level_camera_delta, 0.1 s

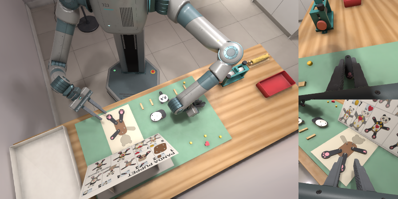R -252 913 296, 66 65 -39, -51 0 -86, 31. L 327 975 389, 70 65 30, 39 0 -92, 20. Base. Camera 1005, 1 92 39, 100 -1 0

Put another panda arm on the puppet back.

R528493510500506500536 L500476500500502500480 B500500500
